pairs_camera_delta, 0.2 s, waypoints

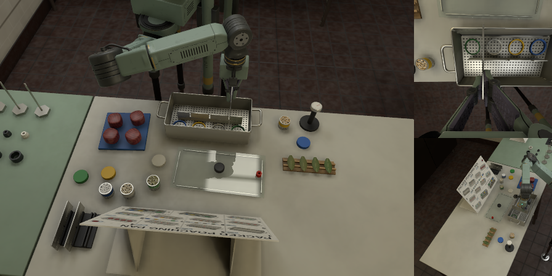R 82 -146 1076, 0 57 82, -99 -9 6, 2. Base. Camera 933, 0 -57 -82

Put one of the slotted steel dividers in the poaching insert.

position x=+0 y=+29 z=+41 rotation rx=+0.2 ry=-0.7 rz=-0.3 grip=-2 | base forward=+0 left=+0 turn_left=+0.0
